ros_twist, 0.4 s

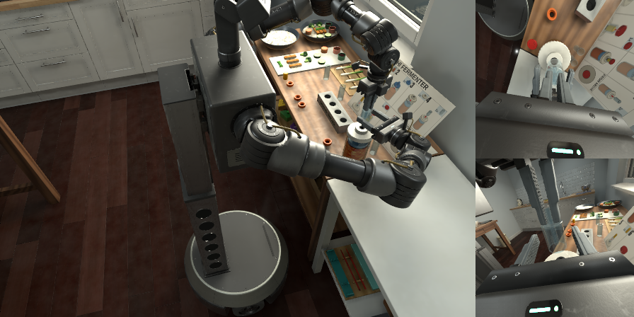R 546 -13 244, -34 94 0, 94 34 0, 65. L 544 -6 284, 0 0 -100, 97 25 0, 10. Base. Camera -103 -843 1099, 12 66 -74, 97 -24 -5

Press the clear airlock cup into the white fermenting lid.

right_twist: {linear: {x: -0.011, y: 0.028, z: 0.000}, angular: {x: 0.00, y: 0.00, z: 0.00}}
right_gripper: {position: 0.065}
left_twist: {linear: {x: 0.000, y: 0.000, z: 0.000}, angular: {x: 0.00, y: 0.00, z: 0.00}}
left_gripper: {position: 0.000}
cmd_vel: {linear: {x: 0.000, y: 0.000}, angular: {z: 0.000}}
